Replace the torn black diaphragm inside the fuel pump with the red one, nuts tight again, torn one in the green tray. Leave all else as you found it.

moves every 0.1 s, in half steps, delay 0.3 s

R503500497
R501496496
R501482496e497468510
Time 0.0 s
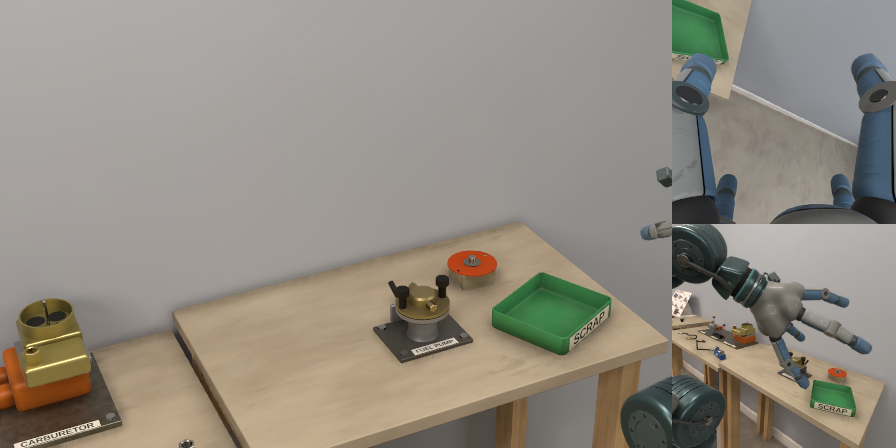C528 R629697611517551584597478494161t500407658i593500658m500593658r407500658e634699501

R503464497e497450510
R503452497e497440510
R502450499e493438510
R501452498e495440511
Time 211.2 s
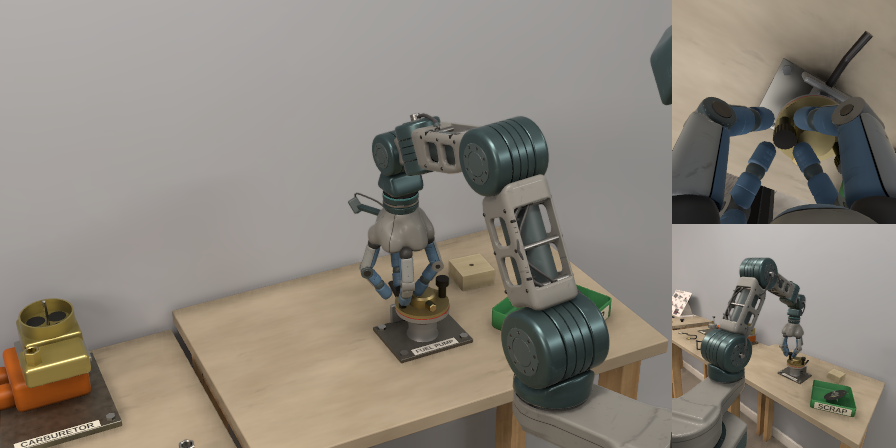C528 R519755663500600500598500521034t500474657i527500657m500527657r474500657e554665602

R502500499500386500500
R501502496500386500500
R501502496500388500500
R503500497500388500500
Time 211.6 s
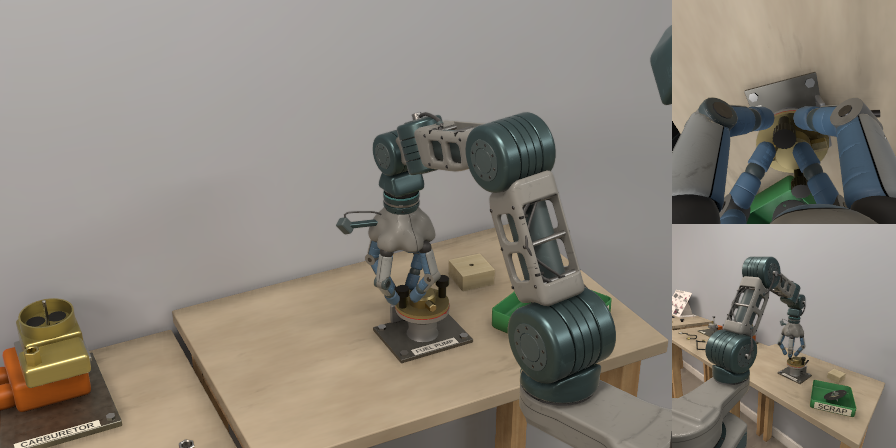C528 R519755664500600500551500586035t500473657i527500658m500527657r474500657e556664603

R503500497500388500500
R501500496500386500500
R501500498500386500500
R501500498500386500500
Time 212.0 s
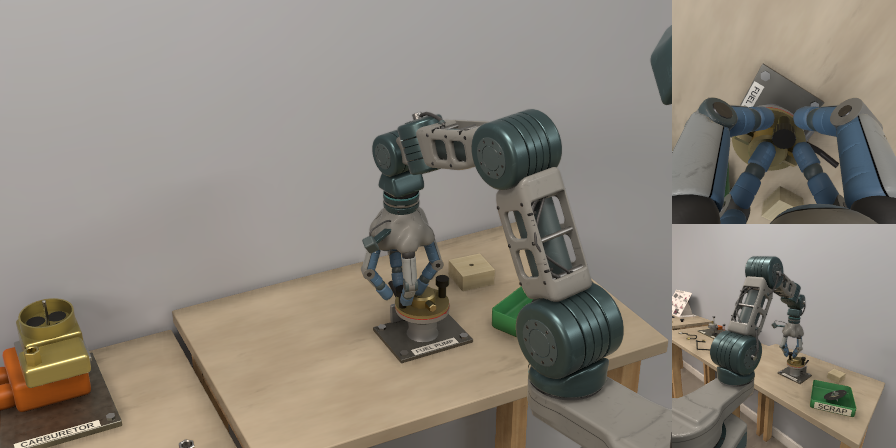C528 R519755663500600500472500596035t500473657i527500658m500527657r474500657e558664605

R503502497500388500500
R503502497500388500500
R503500497500388500500
R501500496500386500500
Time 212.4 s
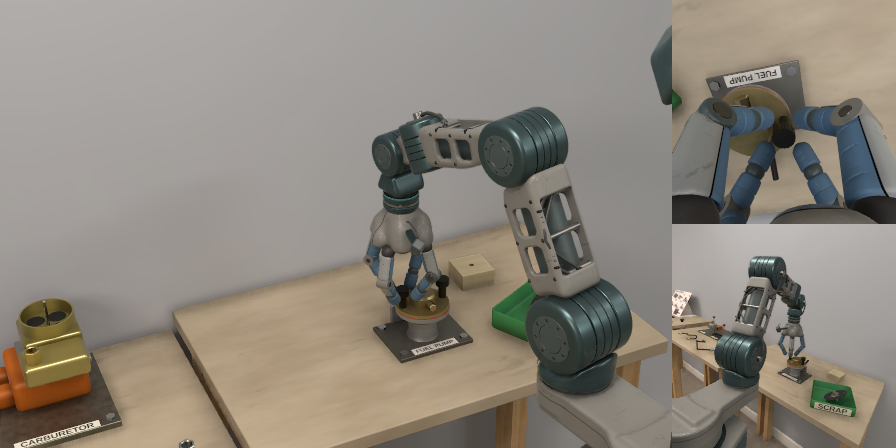C528 R519755664500600500411500545035t500473657i527500658m500527657r474500657e561664607

R501500496500386500500
R501500498500386500500
R501500498500388500500
R503502497500388500500
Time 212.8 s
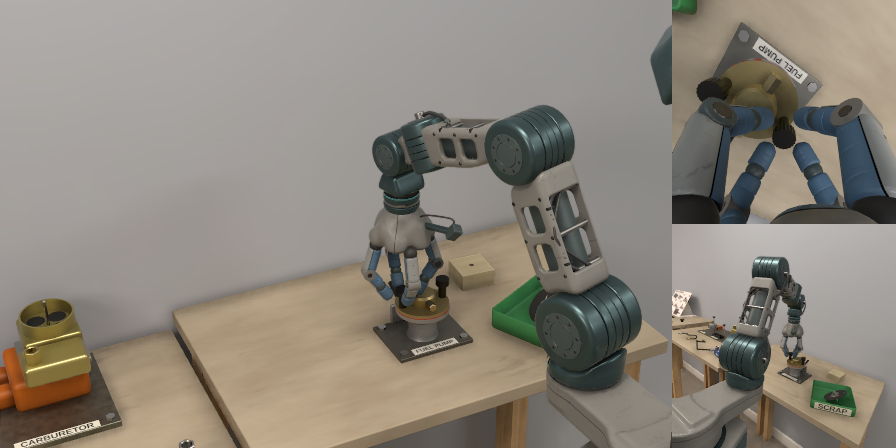C528 R519755663500600500406500465035t500473657i527500658m500527657r474500657e563664608

R503502497500396500500t500505500i494500500m500496500r504500500
R501500496499414502500
R501500496499438502500t500505500i494500500m500496500r504500500
R503500497500462500500t500505500i494500499m500496500r504500500
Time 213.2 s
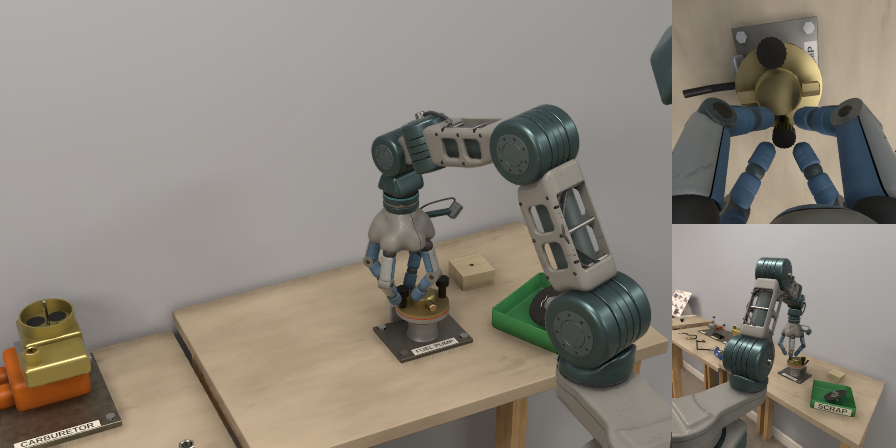C528 R519755663500600500461500408035t500473657i527500658m500527657r474500657e566665610

Rt500505500i494500500m500496500r504500500
R501502498502504501500t500500499i497500500m500496501r504500501
R501502496502528501500t500499499i500500499m500496500r499500500
R501502496500554500500t500507497i490500495m500493496r508500496
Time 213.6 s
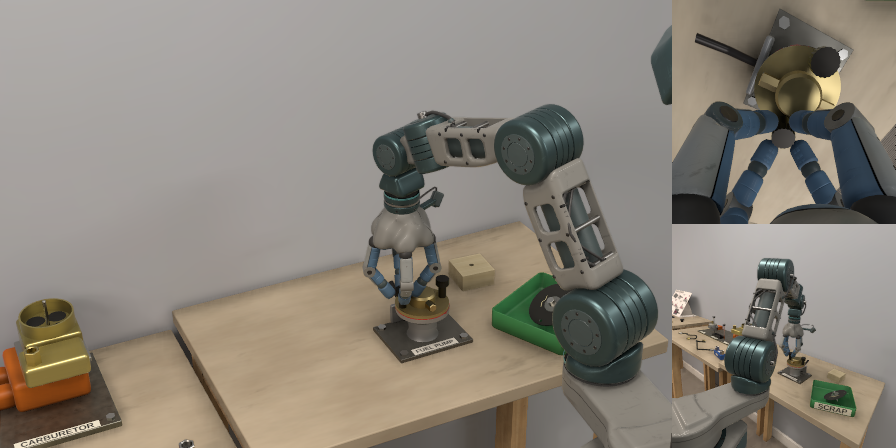C528 R519754663500600500508500400025t500479658i520500658m500522657r478500657e567665611

R501502498500580500500t500520490i472500483m500476485r526500484
R501500498500600500500t500530482i458500469m500462471r541500470
R501500496500610500500t500531479i455500463m500458466r544500465
R501500496500614500500
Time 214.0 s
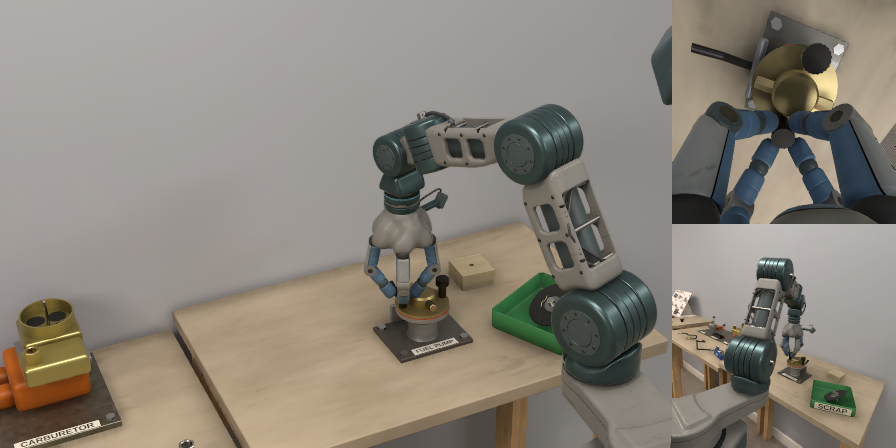C528 R519755663500600500490500400021t500480657i519500658m500519658r479500658e566665610

R501498496500614500500t500530480
R501498498500614500500
R501498498500614500500
R501498498500614500500
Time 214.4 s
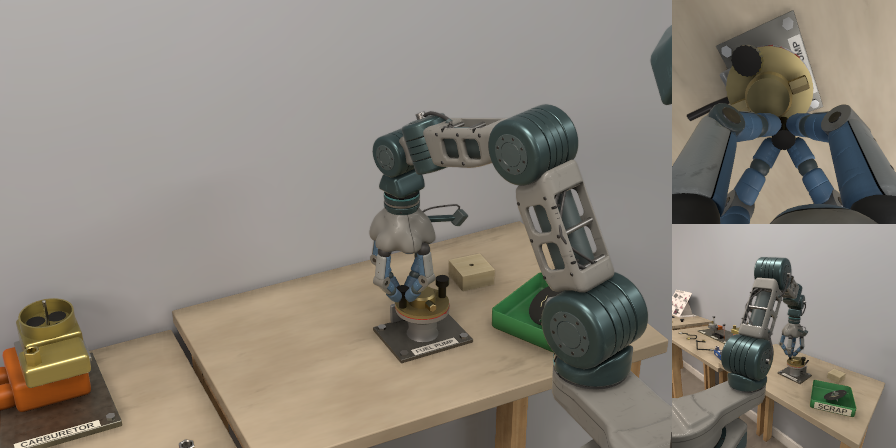C528 R519755663500600500424500435017t500482656i517500657m500518656r482500656e564664609

R501498498500614500500
R501498498500614500500
R502498499501614498500
R503498497501614498500e481510509
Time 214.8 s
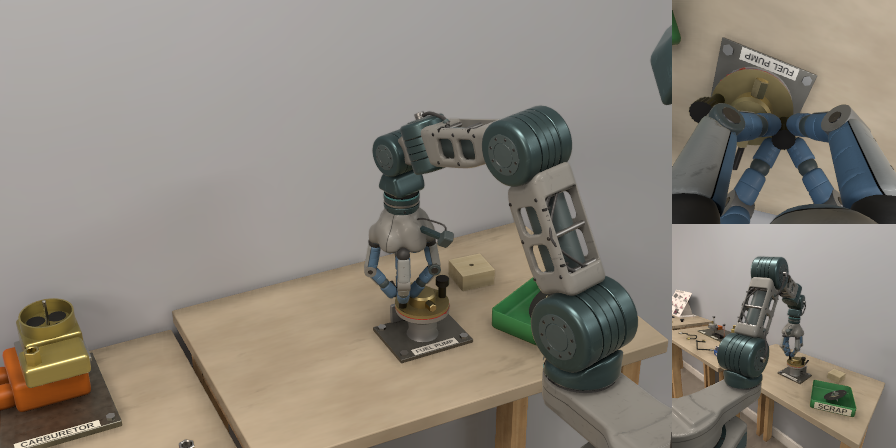C528 R519755663500600500401500511017t500482656i517500657m500518656r482500656e562664607

R503498497502614501500
R503498497502614501500
R503498497500614500500
R503498497500614500500
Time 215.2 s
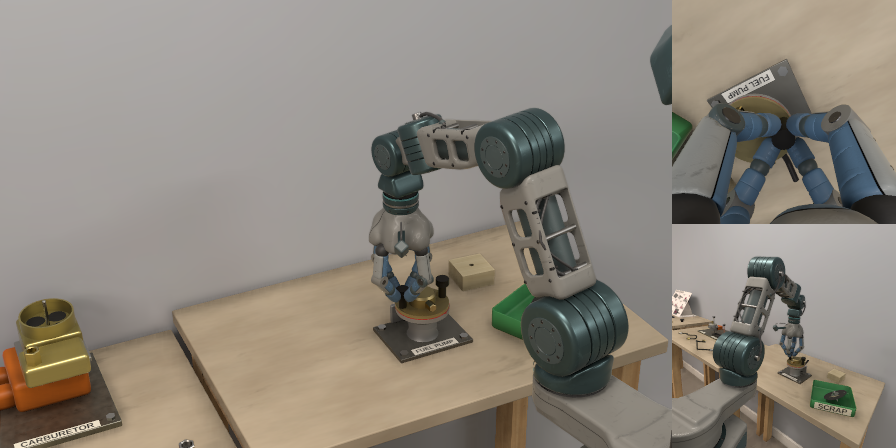C528 R519755663501600500441501581017t500482656i517500657m500518656r482500656e559664606

R503498497500614500500
R503498497500614500500
R503498497500614500500
R503498497500614500500
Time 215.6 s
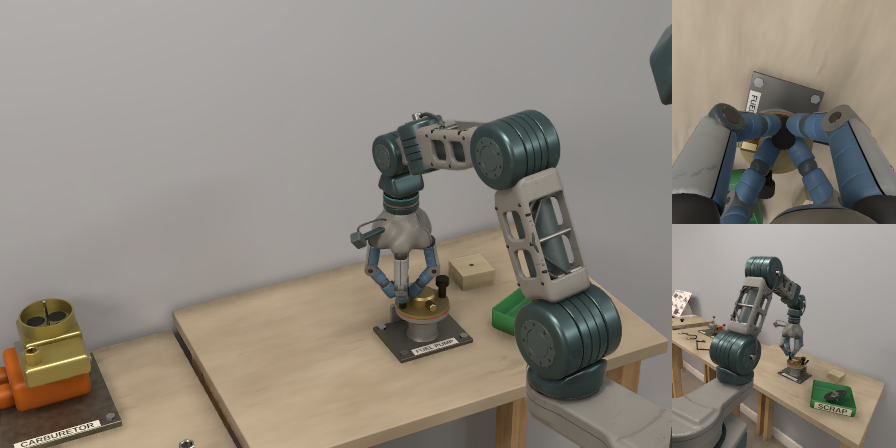C528 R519755663500600500519500598017t500482656i517500657m500518656r482500656e557664604

R503498497500614500500
R504498495500614500500
R502498494501614498500
R502498494501614498500
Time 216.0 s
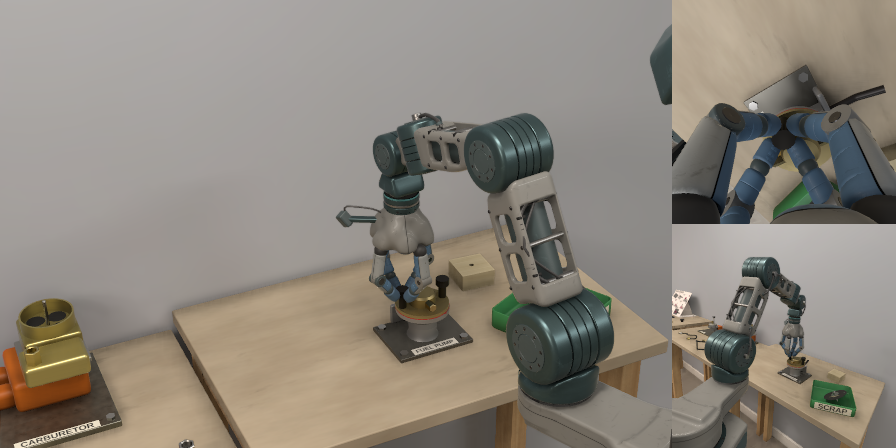C528 R519755664500600500585500553017t500482656i517500657m500518656r482500656e555664603

R501498496500598500500
R501498496500570500500
R501498496500538500500
R501498496500516500500
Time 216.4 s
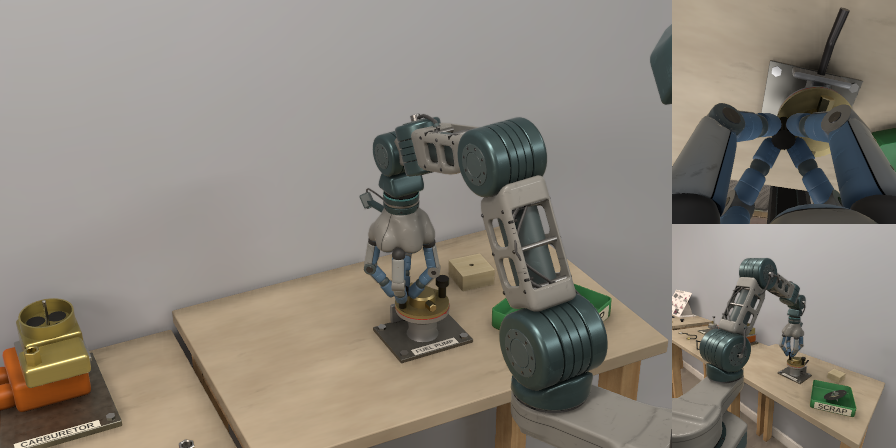C528 R519755664500600500596500473017t500482656i517500657m500518656r482500656e553665601

Rt500525485i461499471m500463473r538499472
Rt500521489i466499478m500469479r532499478
Ri466499478r533499478
Rt500516492i474499484m500475485r526499485
